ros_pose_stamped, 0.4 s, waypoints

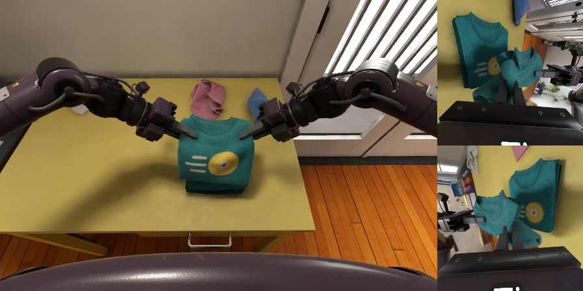R 448 -71 978, 0 76 -65, -1 -65 -76, 7. L 449 75 979, 0 -76 -65, 0 -65 76, 11. Base. Head 0 56. Camera 126 0 1418, 56 0 -83, 0 -100 0
right_pose: {position: {x: 0.4478, y: -0.0711, z: 0.9780}, orientation: {x: -0.908, y: 0.005, z: 0.001, w: 0.419}}
right_gripper: {position: 0.0071}
left_pose: {position: {x: 0.4487, y: 0.0748, z: 0.9788}, orientation: {x: 0.907, y: -0.001, z: 0.000, w: 0.420}}
left_gripper: {position: 0.0106}
base: {forward: 0.0000, left: 0.0000, turn_left: 0.000}
head: {pan: 0.000, tilt: 0.979}

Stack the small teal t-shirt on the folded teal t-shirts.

right_pose: {position: {x: 0.5050, y: -0.0650, z: 0.8834}, orientation: {x: -0.908, y: 0.006, z: 0.001, w: 0.419}}
right_gripper: {position: 0.0059}
left_pose: {position: {x: 0.5065, y: 0.0814, z: 0.8841}, orientation: {x: 0.907, y: -0.001, z: 0.000, w: 0.421}}
left_gripper: {position: 0.0061}
base: {forward: 0.0000, left: 0.0001, turn_left: 0.000}
